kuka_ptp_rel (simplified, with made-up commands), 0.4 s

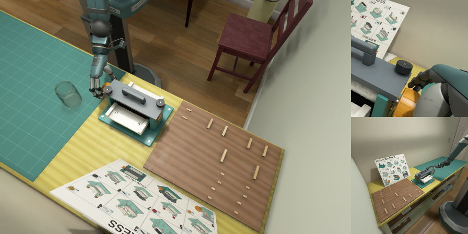R joints 66 29 128 -31 30, 308 -485 93, 41 -19 -89, 0 -98 21, 83, tips 15 -2 124, 21 96 126, 5 96 126. Torso joints 694. Base. Camera 723 -803 790, -14 44 -89, 88 46 9

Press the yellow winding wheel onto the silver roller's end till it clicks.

PTP_REL {A1 0.18, A2 -0.98, A3 0.41, A4 0.54, A5 -0.10}
GRIP(78.3)
SET_thumb({thumb_x 0.1, thumb_y 1.7, thumb_z 0.6})
SET_index({index_x 0.0, index_y -1.8, index_z 0.1})
SET_middle({middle_x -1.0, middle_y -1.0, middle_z 0.1})
